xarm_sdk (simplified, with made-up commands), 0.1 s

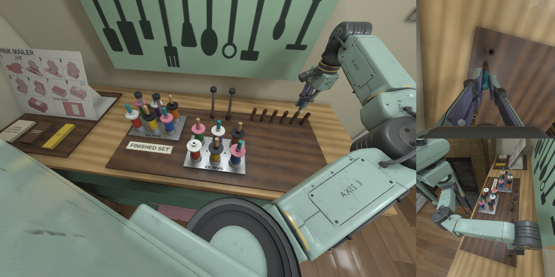R 842 -125 132, 0 0 -100, -86 -52 0, 11. Base. Head 26 52. Camera 224 33 514, 55 27 -79, 44 -90 0
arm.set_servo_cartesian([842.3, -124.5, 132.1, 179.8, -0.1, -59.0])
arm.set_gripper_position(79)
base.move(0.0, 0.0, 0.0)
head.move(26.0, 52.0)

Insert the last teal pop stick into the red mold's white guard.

arm.set_servo_cartesian([842.0, -123.6, 184.1, 179.9, -0.2, -58.9])
arm.set_gripper_position(2)
